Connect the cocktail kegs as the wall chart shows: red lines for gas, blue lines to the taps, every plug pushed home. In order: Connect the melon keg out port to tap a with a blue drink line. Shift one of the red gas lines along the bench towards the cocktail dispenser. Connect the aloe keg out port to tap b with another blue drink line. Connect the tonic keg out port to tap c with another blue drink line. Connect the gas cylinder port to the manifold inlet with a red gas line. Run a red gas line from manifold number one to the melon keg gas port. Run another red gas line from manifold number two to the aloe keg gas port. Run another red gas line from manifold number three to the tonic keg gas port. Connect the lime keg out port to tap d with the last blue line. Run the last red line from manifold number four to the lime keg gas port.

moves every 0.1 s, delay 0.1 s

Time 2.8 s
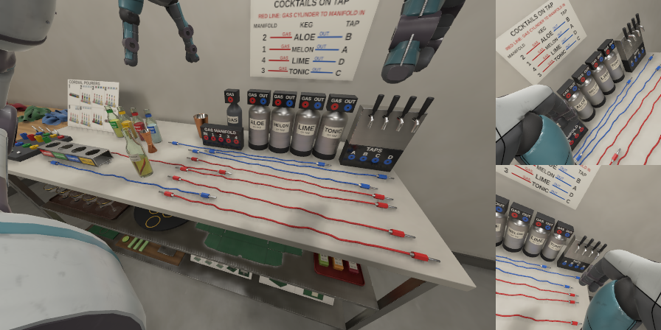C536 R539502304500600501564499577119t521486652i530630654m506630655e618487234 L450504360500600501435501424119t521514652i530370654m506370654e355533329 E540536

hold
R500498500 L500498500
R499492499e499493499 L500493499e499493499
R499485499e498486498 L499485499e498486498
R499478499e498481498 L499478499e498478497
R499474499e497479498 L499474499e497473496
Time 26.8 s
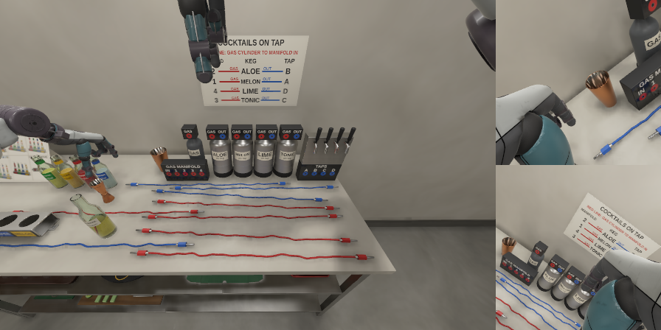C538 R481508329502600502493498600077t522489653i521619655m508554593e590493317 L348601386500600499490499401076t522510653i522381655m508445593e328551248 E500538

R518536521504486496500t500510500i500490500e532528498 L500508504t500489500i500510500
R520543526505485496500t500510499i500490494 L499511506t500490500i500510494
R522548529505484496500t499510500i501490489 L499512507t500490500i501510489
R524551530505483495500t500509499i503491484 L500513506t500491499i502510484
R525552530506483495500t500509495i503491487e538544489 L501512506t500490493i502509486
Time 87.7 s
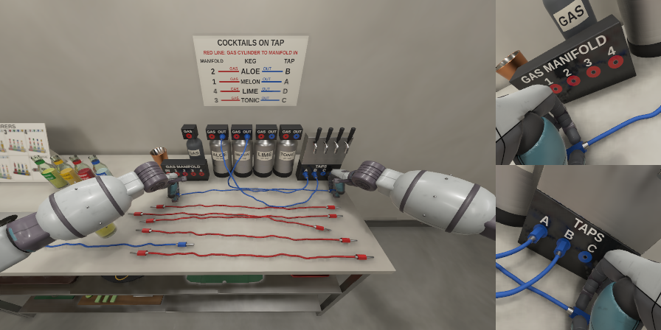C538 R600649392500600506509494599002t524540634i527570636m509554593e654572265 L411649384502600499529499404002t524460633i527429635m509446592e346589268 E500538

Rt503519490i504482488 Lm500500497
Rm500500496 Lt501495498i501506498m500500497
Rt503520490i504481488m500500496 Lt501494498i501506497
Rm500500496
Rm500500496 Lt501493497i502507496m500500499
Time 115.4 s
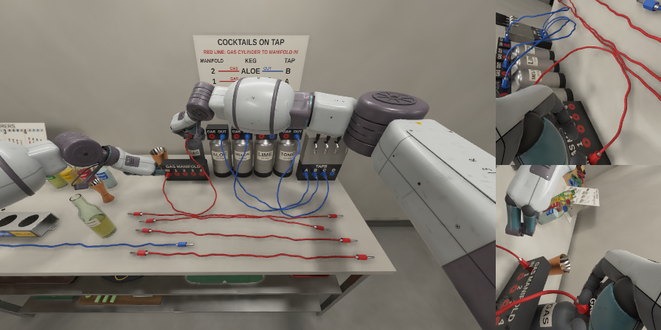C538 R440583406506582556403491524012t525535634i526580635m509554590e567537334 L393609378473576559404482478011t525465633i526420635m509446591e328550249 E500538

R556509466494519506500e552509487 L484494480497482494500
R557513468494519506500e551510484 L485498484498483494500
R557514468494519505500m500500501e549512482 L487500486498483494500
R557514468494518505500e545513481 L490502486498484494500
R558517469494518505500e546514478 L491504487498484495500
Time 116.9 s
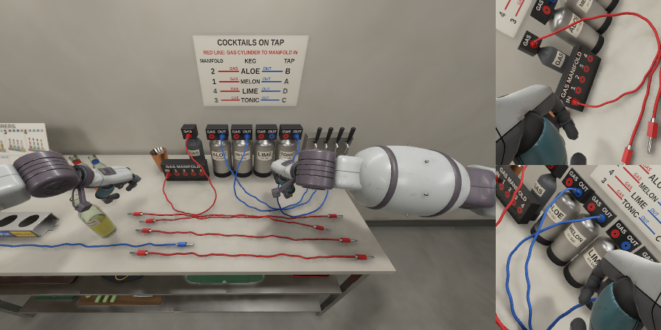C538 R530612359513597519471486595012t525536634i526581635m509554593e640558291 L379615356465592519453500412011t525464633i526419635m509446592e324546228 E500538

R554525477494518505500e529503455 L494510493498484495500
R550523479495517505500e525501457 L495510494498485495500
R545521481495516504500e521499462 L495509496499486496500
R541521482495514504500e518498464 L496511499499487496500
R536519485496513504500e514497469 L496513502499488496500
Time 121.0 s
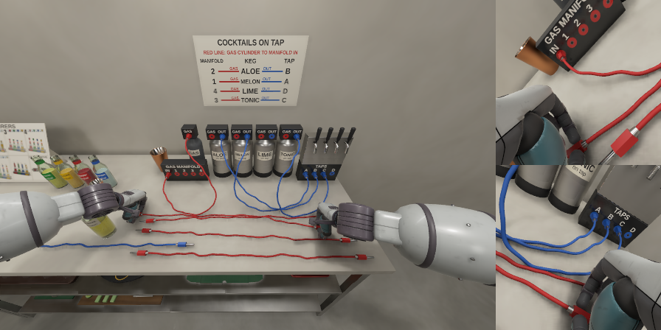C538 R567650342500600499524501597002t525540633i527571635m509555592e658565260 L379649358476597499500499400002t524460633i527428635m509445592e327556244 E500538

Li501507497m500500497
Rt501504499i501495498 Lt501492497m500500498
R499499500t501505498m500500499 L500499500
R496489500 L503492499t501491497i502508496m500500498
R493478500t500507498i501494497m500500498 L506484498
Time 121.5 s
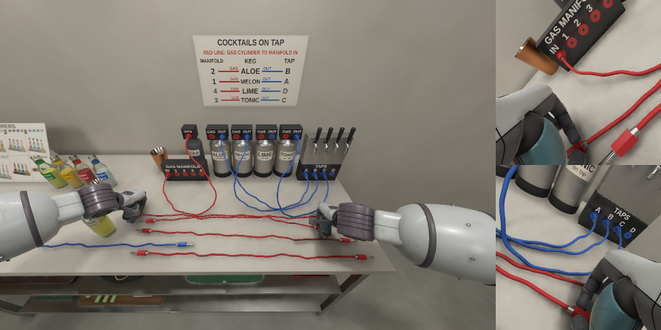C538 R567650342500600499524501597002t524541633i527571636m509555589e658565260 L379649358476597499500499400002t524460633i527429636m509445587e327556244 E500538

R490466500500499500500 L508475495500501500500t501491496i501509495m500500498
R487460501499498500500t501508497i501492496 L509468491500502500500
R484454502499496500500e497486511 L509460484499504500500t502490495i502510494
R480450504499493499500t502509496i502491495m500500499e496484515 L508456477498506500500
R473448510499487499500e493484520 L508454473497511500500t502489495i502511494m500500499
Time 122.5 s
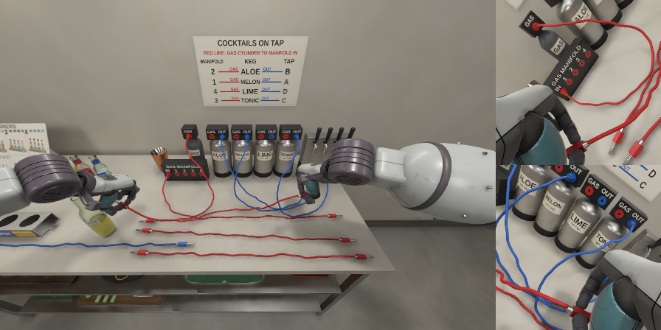C537 R543608351503600497486503599001t524542634i527571636m509555585e651554278 L388616343474597501468493406001t524459633i527429636m509445583e324546228 E500538

R450471534498471499500e466489545 L515487508494525501500t502486494i503514492m500500499
R449472533498471499500t502513494i503486492m500500498e464489544 L515486509494525500500
R448473534498471500500e460490544 L515488509494525500500t502485493i501515491
R449475534498471500500e457492542 L515489511494525500500
R450479534498471500500t502514493i503485491e452494541 L515491513494525500500t502484492i499516490m500499499
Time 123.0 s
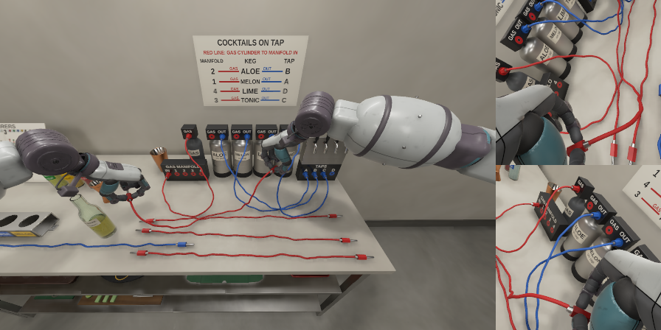C538 R517593368509600496438509578000t524542634i527571636m509555583e633547301 L395608346473596504430483430000t525458633i532430636m509445582e325546236 E500538

R452484534498471499500e449496539 L515493514494524500500
R457491534498471499500t501515492i502484490m500501499e448500535 L514497515494523501500t503483491i499517489m500499498
R461496534499472499500e448503531 L513502519494523501500
R467502532499474500500t501516492i500483489m500500498e451505526 L511511526495522501500
R473507530499477500500t502517492i500483489 L510522533495519500500t503481490i503518488m500500499
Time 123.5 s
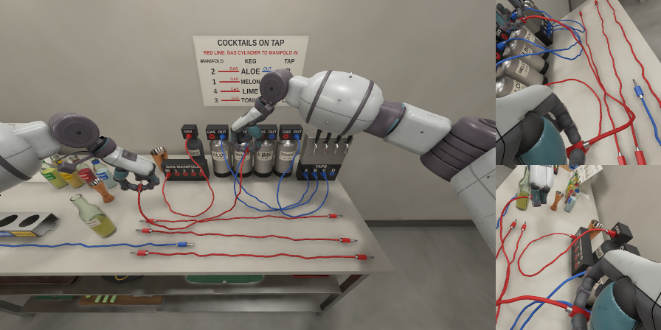C538 R494585386513599498407513536001t525542634i531570636m509555582e606546321 L402605354474596506408477468001t525458634i528429636m509444580e330548253 E500538

R481506525499482499500 L508531539496515500500e520511544
R487505520500487499500t503518491 L505537542498511501500
R493505514500491500500t503519490i504482488m500501499 L503537540499508501500
R496505510500494500500 L503535536499505501500
R498504508501496500500 L502530533500503501500
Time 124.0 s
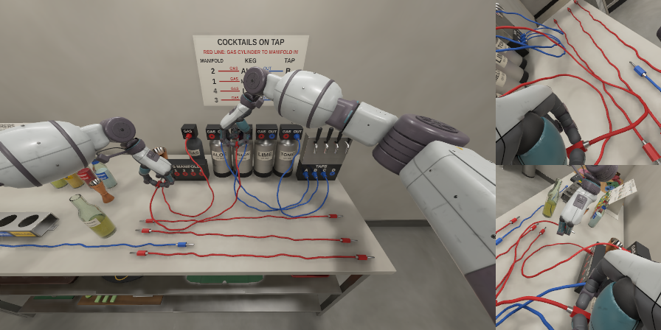C538 R484588397514599499401514506000t524542634i527570636m509555580e587548329 L406621373475597507403475495001t525458634i528429636m509444579e341555275 E500538

R499503508501497499500 L501527530501502501500
R499503508 L500524527501501500500e516508520
R499502508500499500500 L500521524501501500500
R500503507500499500500 L499515521
R500503506 L500512517
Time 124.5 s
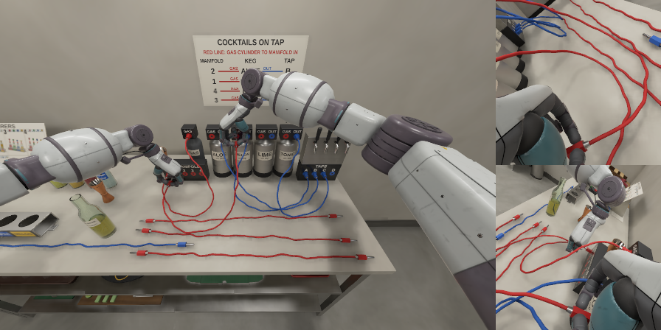C538 R483590402515599501401515501001t524542634i527570636m509556580e582549330 L407635389476597507403476499001t525458634i528429636m509444579e351561289 E500538

R500502505 L500508514
R500501505 L499506511
R500501503 L500503506
hold
hold
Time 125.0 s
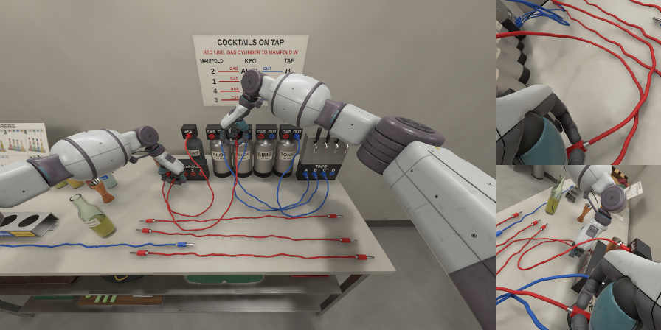C538 R483591405515599501401515500001t524542634i527570636m509556580e580550331 L407639396475597507403475499001t525458634i528429636m509444579e355564294 E500538

hold
hold
R499499504 L498503506501498500500
R498499507 L497505511501496500500
R498499508 L498504511
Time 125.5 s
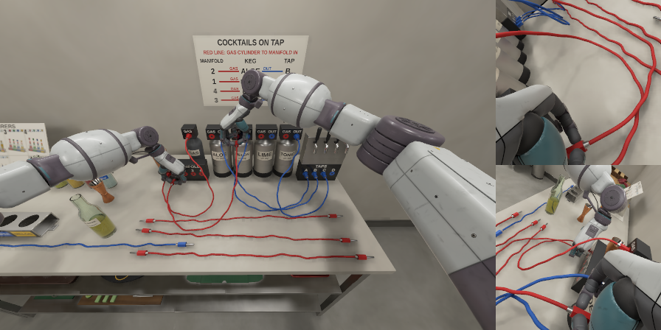C538 R483591405515599501401515500001t524542634i527570636m509556580e579550331 L406639397475596508403475498001t525458634i528429636m509444579e355564294 E500538

R499500508 L500501509
R500499506502500500500 L501499506501500500500
R500498504503500500500 L501498504502500500500
R500497502504500500500 L500498503503501500500
R499496502504499500500e503494499 L500497503503501500500
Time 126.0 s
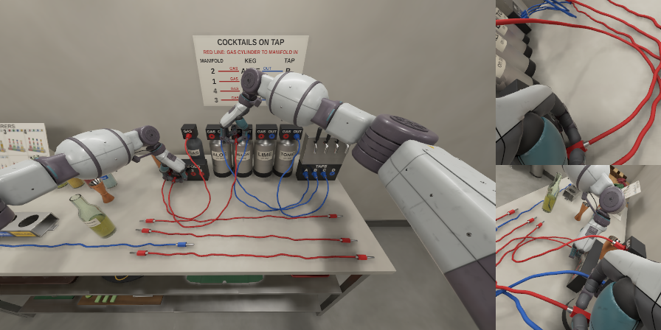C538 R482591409515599503401515500001t525542634i527570636m509556580e577549332 L406640401475596508403475495001t525458634i528429636m509444579e357565296 E500538

R499494503504499500500 L501496502503501500500
R499493503504499500500 L501495503
R500497503504500500500 L501497504502501500500
R500497504504500500500 L501497506503501500500
R500498504
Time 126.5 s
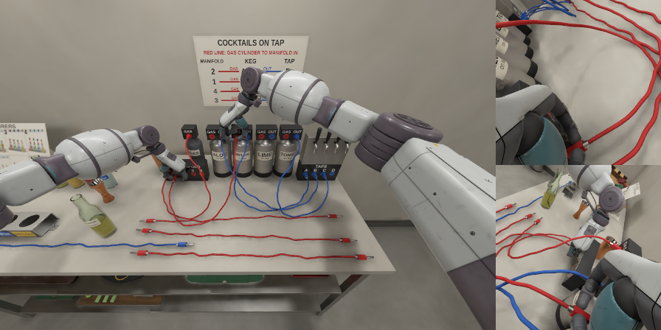C538 R482589411515598509401515500001t525542634i527570636m509556580e578548332 L406640403475596512403475496001t525458634i528429636m509444579e357565296 E500538

hold
L500498502
R501499502
R501499502502500500500 L500498502502500500500
R502499503508498500500 L501497502508502500500
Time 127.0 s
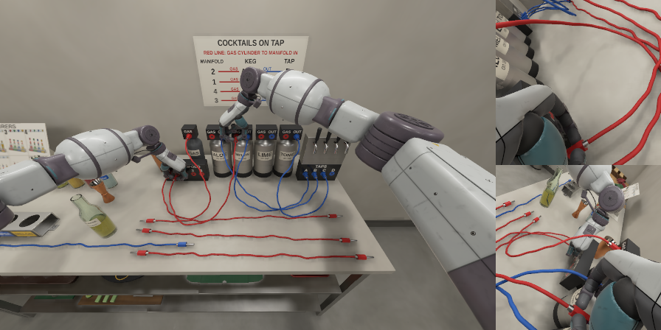C538 R482589411515598511401515501001t526541634i527570636m509556580e578548332 L406639404475596514403476496001t525458634i528429636m509444579e357565296 E500538

R502499503515497500500 L501496503515505501500
R502498503520497500500 L501496503520506500500e480500478
R502497503521497500500 L501496504521506500500e480500476
R502498505521496501500 L500498504521506500500e482502477
R502498506521496501500 L500497506520507500500
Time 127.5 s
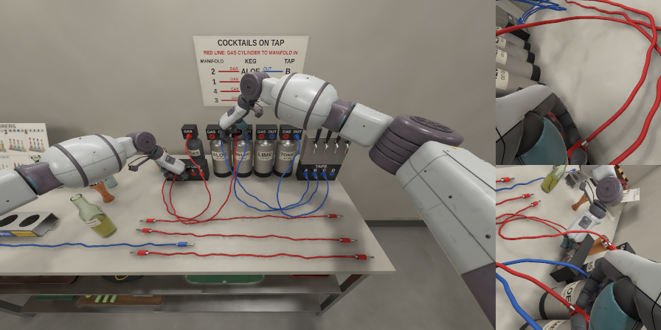C537 R482589414514591538401516500002t526541635i528571636m509556580e590549328 L407639406476588541403475497002t527459634i528429636m509444579e348566285 E500538

R502499508520497501500e520502492 L500498508520506500500
R502499509517497500500e515501494 L500498509518505500500
R502499512511498500500e508501497 L499498512512503500500
R502500513 L500499513
R502498514 L500498514
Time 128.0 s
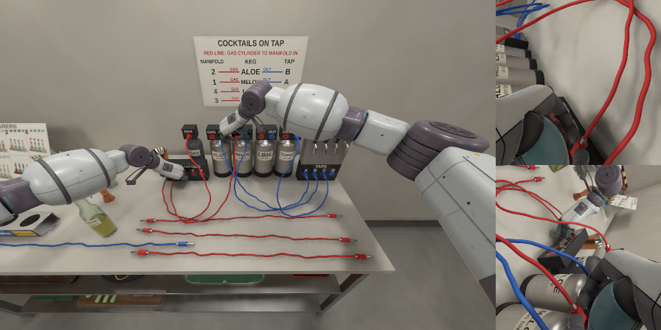C537 R482588416512578561401515499003t529541635i527571636m509556580e596550327 L407638408480575563403476498002t529459634i528429636m509444579e344568279 E500538

R502499513 L500498512
Rt498521488i504481488m500500499 L500498510
hold
hold
R503499506 L500498506
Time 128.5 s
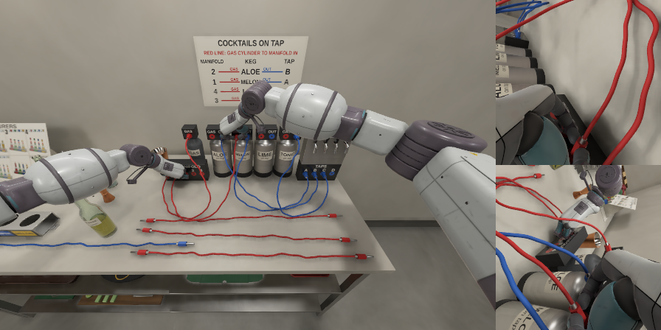C537 R482588418511578562401515499003t530540635i527571636m509556579e595550327 L407638410480574564403476498003t530460634i528429635m509444579e345568280 E500538

R503499502 L500498502
R502499500 L500498499
R502499498 L500498498
R503499498 L500498498
L500498498
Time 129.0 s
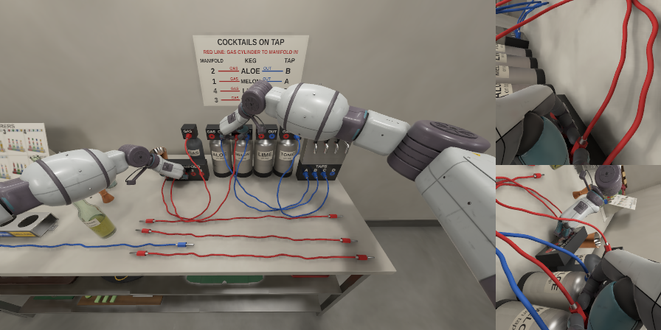C538 R482588416511578562401515499003t529541635i527571636m509556579e596550325 L407638408480574564403476498003t530460634i528429636m509444579e344568277 E500538

hold
hold
R501494495501501500500t499513493i503487493 L502493493t498487494i502512494
R501488490t500502499i501498499 L503486488500499499500t500498499i500502499
R502482484500503501500t500499500i500500499 L505477480500497499500t501500500i500500499
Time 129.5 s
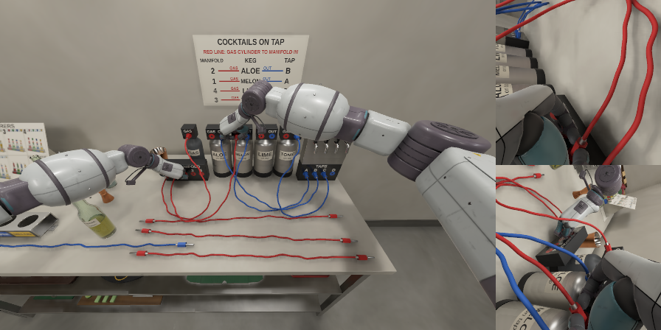C538 R482588416512578562401515500003t528541635i527572637m509556579e596550325 L407637408480574564403476498003t529460635i528429636m509444579e344567276 E500538

R504479477499506503500i499501499 L504473473499494498500t502502500i500498500
R514486473498510504500t500497500i499504500m500499503 L502477471498490496500t499504500i499494501m500501504e487485481
R525494472496515506500t498495499i499507500m500499507 L499483473496485493500t497506499i499492500m500502509
R538502471494518507500t497494499i499508499m500500507 L497489475494481492500t496505499i498492499m500502509
R546508468494520508500t497496499m499500508e544506474 L496494475494479491500t497502499m500500507
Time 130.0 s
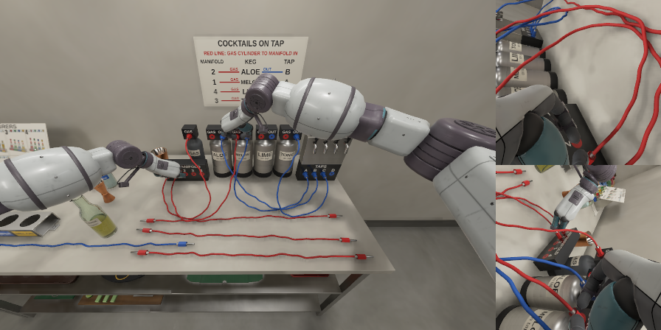C537 R488581405515580558401509513006t528539634i526575636m509555582e605548322 L408627396476577559403482484007t528462634i527425636m509446584e338562269 E500538

R551511467494521508500t498499500m499500507e547507469 L494496475494478491500t498500500m500499505
R553514467494521508500t499501500m500499505e546510466 L492497475494478491500
R554518469494520508500m500500502e544512463 L492499476494478492500
R554522472494520508500m500500502e542512461 L492501477494479492500m500500501
R554524474494520507500m500500501 L491500478495479492500
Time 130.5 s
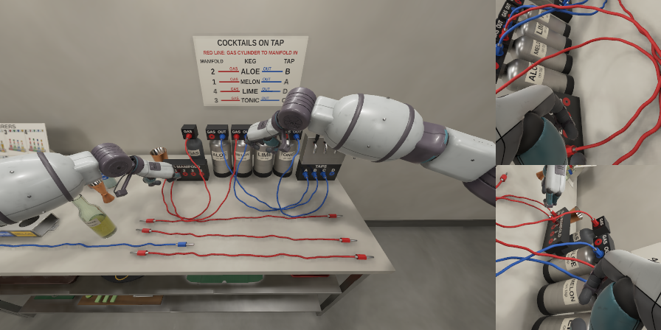C538 R517589386520589541414497551012t525536633i526581635m508554592e633554301 L404626381470588537416493446011t524464633i526419635m509445592e332559257 E500538

R555526475494519507500 L491502477494480492500
R555527475494519507500 L491502477494480492500
R555528476494519507500e534504453 L492501477495480492500
R554529477494519507500 L491501477495480492500
R554529478494519507500 L491502478494480492500
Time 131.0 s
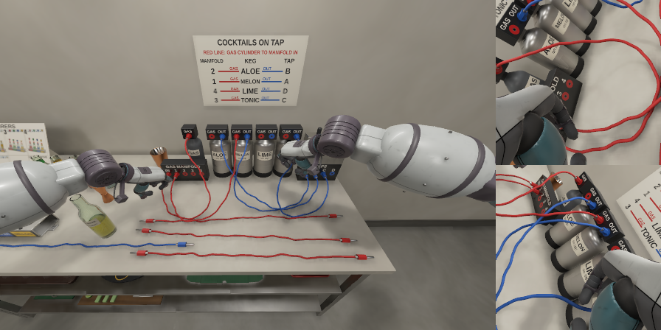C538 R542602374519595525435493575012t525536633i526581635m509554593e648558281 L399627369473595519437498422011t524464633i526419635m509446593e329557249 E500538

R553529478494519507500 L490503478494480492500
R551528479495519507500 L491503479494480492500
R547527481495518507500 L491503481495481493500
R544526483495517506500 L493503482495482493500
R539524485495516506500 L493504484495483494500
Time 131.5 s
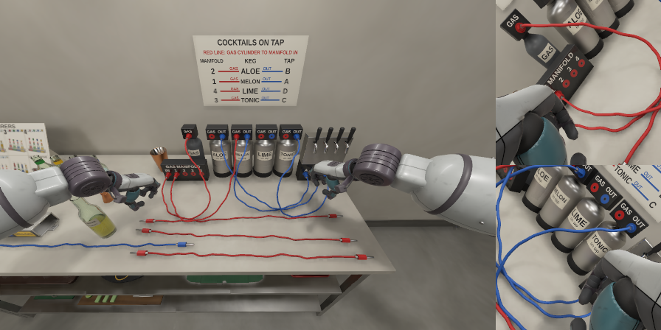C538 R569617362512599511464494593012t525536633i526581635m509554593e660558257 L395628357484599502468496405011t524464633i526419635m509446593e327555241 E500538

R535523487496515506500 L493505487495484494500
R529523491496514505500 L494508489496486494500
R525523494496513504500 L495510492496487495500
R517522498497510503500e502497495 L496513495497489496500
R510521501498507502500 L498515498498492497500
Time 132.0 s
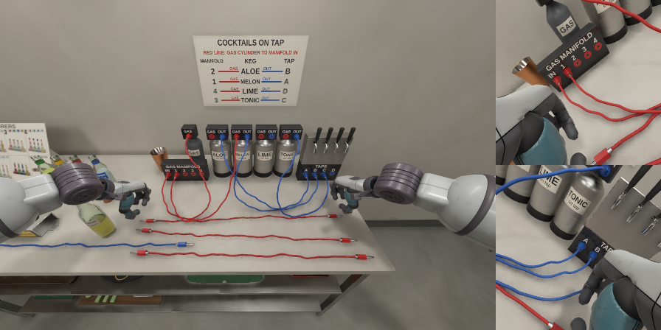C538 R587631356502600500493500600012t525536633i526581635m509554593e665556244 L392632349498599490497490401011t524464633i526419635m509446593e326554237 E500538

R504517502499504501500 L499515500499496498500
R501514501 L500513500
R500508500500501500500 L500507500
L500502500
L500500500500499500500
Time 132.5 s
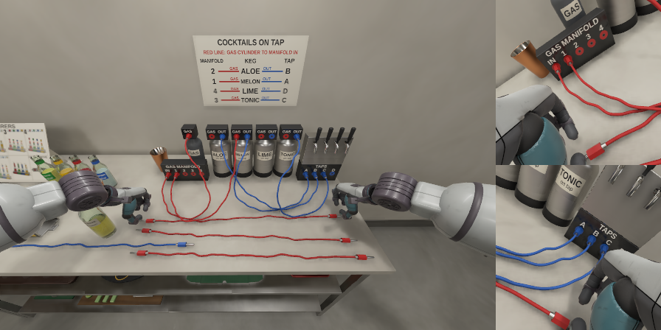C538 R589638356500600499498501600012t525536633i526581635m509554593e664558245 L392638349501599489502489401011t524464633i526419635m509446593e326555237 E500538

hold
hold
R496505500t500498500i500502500 L505505501t500502500i500498500
R492511500 L510510501
R492517500501500501500 L510516500e503505510
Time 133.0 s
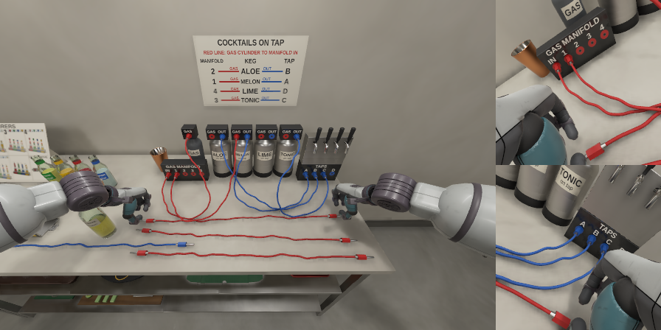C538 R588639356500600499498501600012t525536633i526581635m509554593e664558246 L393639349501599489503489401012t524465633i526419635m509446593e326556238 E500538

R494518501 L507518500
R497518500 L503516500500500501500
R499514500 L501514499
R500511500 L501511500
R499508500 L501508500
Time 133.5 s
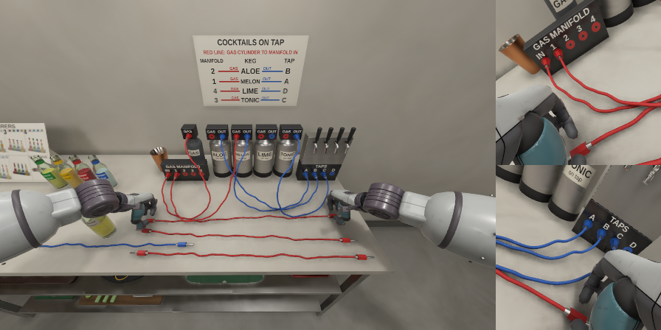C538 R586647356499600499498501600014t524534633i526583635m509554593e663562248 L396647349500599488503488401014t524466633i526417635m509446593e327558242 E500538

R499505500 L500504500
hold
hold
hold
Rt500504500i500497500 Lt500496500i500503500
Rt500505500i501495500 Lt500495500i501505500
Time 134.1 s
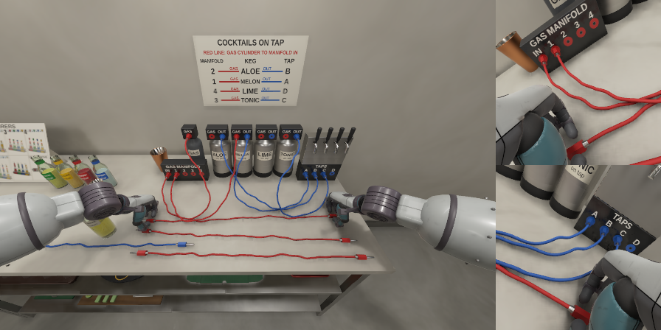C538 R585650356499600500498500600014t524534633i526583635m509554593e663563248 L396649349500599488503488401014t524466633i526417635m509446593e327559242 E500538

hold
Ri501495500 Li501505500
Ri500495500 Li500505500
Rt500501500i500495500 Lt500499500i500505500
Rt499503500i500495500 Lt499497500i500505500
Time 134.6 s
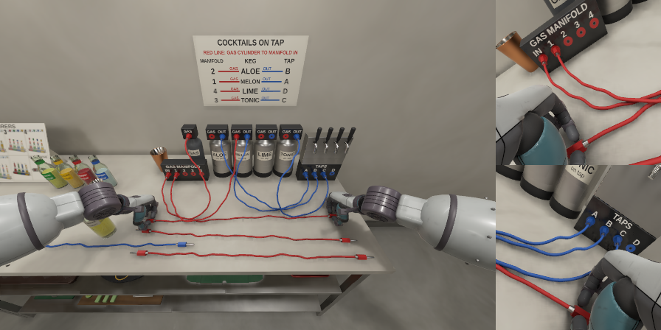C538 R585650356499600500498500600006t525539633i527576635m509554593e663563248 L396649349500599488503488401005t525461633i527425635m509446593e327559242 E500538

Rt500504500i501495500 Lt500496500i501505500
Rt500504500i501495500 Lt500500499i500500501
Rt500503498i500497498 Lt501494496i501506496m500500499
Rm500500498 Lt501487493i502512492m500501496
Rm500500497 Lt502481491i503517490
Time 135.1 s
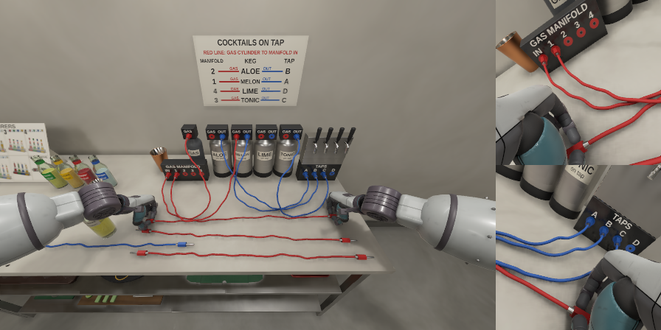C538 R585650356499600500498500600001t524541634i527571636m509554593e663563248 L396649349500599488503488401002t524459633i527429636m509445592e327559242 E500538

Rt501505498i501495498m500500496 Lt502482491m500500496
Lt502481491i502518490m500500496
Rt501506498i501494498m500500498 Lt502481490m500500496
Lm500500496
Rt501507497i501493496m500500498
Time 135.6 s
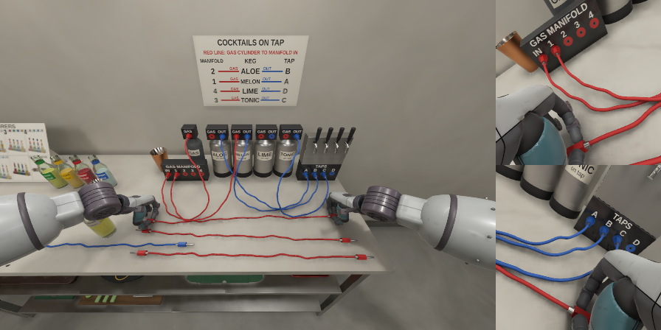C538 R585650356499600500498500600001t524541633i527571636m509554588e663563248 L396649349500599488503488401000t524458633i530430636m509446586e327559242 E500538

Rt501508497i501492496 Lt504481490m500500496
R500499500
R498491499t501510496i502491495m500500499 L502495499
R494480497 L503489498m500499498
R490468495500499500500 L505482495
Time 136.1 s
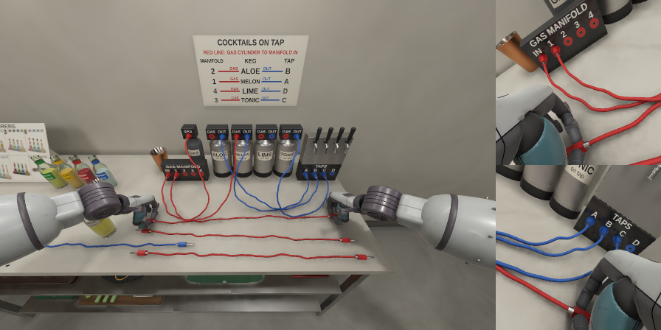C538 R585649356499600500498500600001t524541633i527571636m509554586e663562248 L396649349500599488503488401000t524458633i529429636m509446581e327559242 E500538

R487461494t502511495i502489494m500500498 L506478493500501500500
R482454494499497499500 L506473491499504500500
R476448496498494499500 L506470489499506500500
R466449500498490498500t502512494i502488493m500500499e495492521 L505469489499510501500
R457452504497486498500e489495534 L505470492499514501500
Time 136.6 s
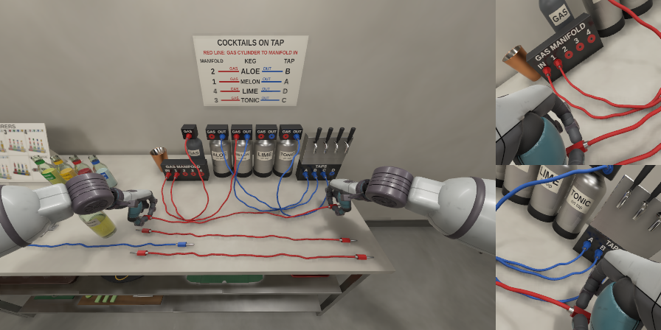C538 R576625353500600499492501600001t524542633i527571636m509555584e663557251 L399635344499599488497488401000t524458633i529429636m509445579e326554237 E500538

R448459510497483497500e483500546 L504474496499518501500
R443466514496481497500t502514494i503486493m500500499e476503555 L504478502499520501500
R439472517496480497500e471503560 L504482505498520502500
R439474518497481497500t502515493i503485491m500501498e466501560 L505484507498520502500
R438476518497481497500e463499559 L506485508499519501500
